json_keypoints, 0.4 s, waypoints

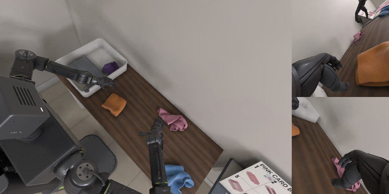R 494 -238 930, 15 7 -99, 90 41 17, 40, tips 12 13 104, 18 65 105, 3 65 105, -11 65 102, -24 68 92. L 472 175 882, 32 -25 -91, -70 58 -40, 46, tips 12 -11 104, 18 -69 105, 3 -69 105, -11 -69 102, -23 -70 91. Base. Camera 188 -304 1828, 40 24 -89, 70 -70 13
{"right": {"points": [475.4, -246.2, 1048.7, 467.1, -249.8, 925.4, 520.7, -225.6, 935.5], "thumb": [12.3, 13.0, 104.3], "index": [17.9, 65.2, 105.2], "middle": [3.1, 65.3, 105.1], "ring": [-10.6, 65.4, 102.5], "little": [-23.5, 67.7, 92.0]}, "left": {"points": [433.7, 205.1, 991.6, 448.5, 193.8, 868.6, 494.5, 155.5, 895.1], "thumb": [12.4, -10.6, 104.5], "index": [17.7, -68.6, 105.4], "middle": [3.3, -68.8, 105.1], "ring": [-10.7, -68.9, 102.0], "little": [-23.0, -70.4, 91.3]}, "base": [0.0, 0.0, 0.000]}

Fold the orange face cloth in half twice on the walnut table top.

{"right": {"points": [471.8, -217.5, 1045.0, 459.5, -221.7, 921.3, 519.3, -197.0, 931.8], "thumb": [12.3, 10.0, 104.4], "index": [17.9, 68.2, 105.2], "middle": [3.1, 68.3, 105.1], "ring": [-10.6, 68.4, 102.5], "little": [-23.5, 70.7, 92.0]}, "left": {"points": [423.0, 205.2, 993.3, 437.6, 194.1, 870.2, 484.3, 156.1, 896.8], "thumb": [12.5, -10.3, 104.5], "index": [17.7, -68.8, 105.4], "middle": [3.3, -68.6, 105.0], "ring": [-10.7, -68.6, 102.4], "little": [-23.0, -70.6, 91.3]}, "base": [0.0, -0.1, 0.000]}
